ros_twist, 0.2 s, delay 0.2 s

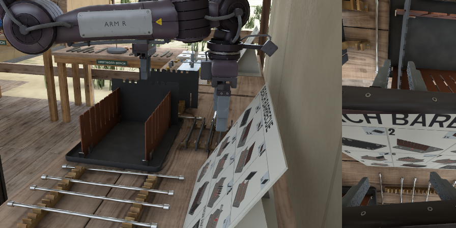R 596 -143 219, 0 0 -100, 0 -100 0, 110. L 366 340 183, 0 0 -100, -14 -99 0, 30. Base. Camera 540 -804 457, -7 94 -34, 100 8 2

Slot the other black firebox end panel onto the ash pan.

right_twist: {linear: {x: 0.001, y: 0.003, z: 0.000}, angular: {x: 0.00, y: 0.00, z: 0.00}}
right_gripper: {position: 0.110}
left_twist: {linear: {x: 0.083, y: 0.220, z: 0.020}, angular: {x: 0.00, y: 0.00, z: 0.00}}
left_gripper: {position: 0.030}
cmd_vel: {linear: {x: 0.000, y: 0.000}, angular: {z: 0.00}}
